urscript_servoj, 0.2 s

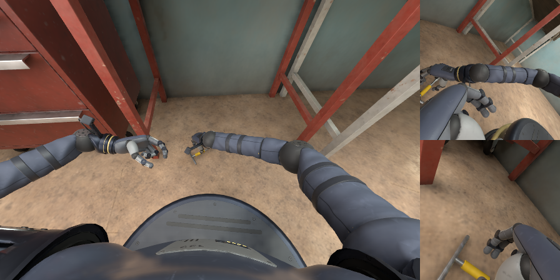R joints 58 3 -99 62 35 -38 49, 556 103 54, 0 0 -100, 81 59 0, 35, tips 15 22 124, 24 71 125, 6 73 125, -10 41 66, -21 39 59. L joints 3 74 -26 113 146 -55 -3, 338 193 324, -56 -80 -19, -82 53 22, 40, tips 15 -19 125, 24 -74 125, 7 -75 126, -9 -40 66, -21 -39 59. Torso joints 50. Base. Camera 122 6 751, 58 5 -82, 8 -100 0
servoj([1.0201, 0.0538, -1.7210, 1.0851, 0.6195, -0.6708, 0.8595]) # right
rq_move(161) # right
set_thumb([0.015, 0.022, 0.124]) # right
set_index([0.024, 0.071, 0.125]) # right
set_middle([0.006, 0.073, 0.125]) # right
set_ring([-0.010, 0.041, 0.066]) # right
set_little([-0.021, 0.039, 0.059]) # right
servoj([0.0438, 1.2980, -0.4520, 1.9672, 2.5460, -0.9676, -0.0490]) # left
rq_move(148) # left
set_thumb([0.015, -0.019, 0.125]) # left
set_index([0.024, -0.074, 0.125]) # left
set_middle([0.007, -0.075, 0.126]) # left
set_ring([-0.009, -0.040, 0.066]) # left
set_little([-0.021, -0.039, 0.059]) # left
set_torso([0.050])
set_base([0.000, 0.000, 0.0000])

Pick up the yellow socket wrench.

servoj([0.9745, 0.0236, -1.7182, 1.0068, 0.5806, -0.6338, 0.8722]) # right
rq_move(177) # right
set_thumb([0.015, 0.027, 0.124]) # right
set_index([0.024, 0.069, 0.125]) # right
set_middle([0.006, 0.070, 0.125]) # right
set_ring([-0.010, 0.040, 0.066]) # right
servoj([0.0437, 1.2970, -0.4525, 1.9664, 2.5456, -0.9678, -0.0494]) # left
rq_move(149) # left
set_thumb([0.015, -0.020, 0.124]) # left
set_ring([-0.010, -0.041, 0.065]) # left
